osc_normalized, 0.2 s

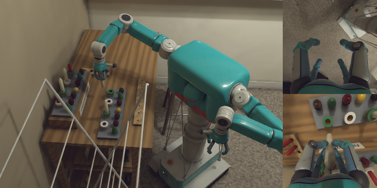R 430 -447 937, 0 -1 -100, 99 -10 0, 17, tips 0 -14 123, 14 0 123, 0 16 123, -16 0 123. L 306 337 963, -1 1 -100, 0 -100 -1, 70, tips 0 42 123, 41 0 123, 0 -41 123, -42 0 123. Base. Camera 1087 751 2100, -45 -56 -70, -78 63 0

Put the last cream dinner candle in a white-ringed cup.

[0.084, 0.322, -0.065, 0.008, -0.001, -0.049, 0.98, 0.000, 0.000, 0.000, 0.000, 0.000, 0.000, 0.000, 0.000, 0.000, 0.006, 0.000, -0.006, 0.000, 0.000, 0.000, 0.000, 0.000, 0.000, -0.11, 0.000, 0.000, 0.000, 0.000, 0.000, 0.000, 0.000, 0.000, 0.000, 0.000, 0.000, 0.000, 0.000, 0.000, 0.000]
